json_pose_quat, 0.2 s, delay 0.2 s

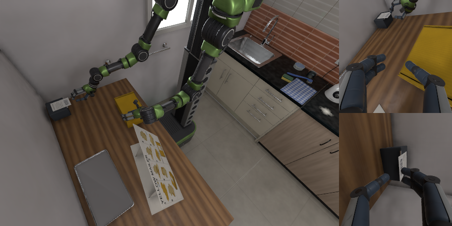R 785 -258 919, 94 1 -34, 34 1 94, 26, tips 0 -22 145, 12 21 146, -12 21 147. L 561 101 992, 54 -63 -56, -84 -37 -39, 42, tips 0 30 146, 12 -29 147, -12 -29 147. Base. Camera 738 666 1834, -41 -42 -81, -81 58 11
{"right": {"position": [0.785, -0.258, 0.919], "rotation": [0.406, 0.576, 0.581, 0.407], "gripper": 0.026, "thumb": [0.000, -0.022, 0.145], "index": [0.012, 0.021, 0.146], "middle": [-0.012, 0.021, 0.147]}, "left": {"position": [0.561, 0.101, 0.992], "rotation": [0.086, 0.688, -0.552, 0.463], "gripper": 0.042, "thumb": [0.000, 0.030, 0.146], "index": [0.012, -0.029, 0.147], "middle": [-0.012, -0.029, 0.147]}, "base": [0.000, 0.000, 0.000]}

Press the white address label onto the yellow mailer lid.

{"right": {"position": [0.829, -0.258, 0.913], "rotation": [0.405, 0.576, 0.582, 0.406], "index": [0.012, 0.020, 0.146], "middle": [-0.012, 0.021, 0.146]}, "left": {"rotation": [0.087, 0.688, -0.552, 0.462], "middle": [-0.012, -0.028, 0.147]}}
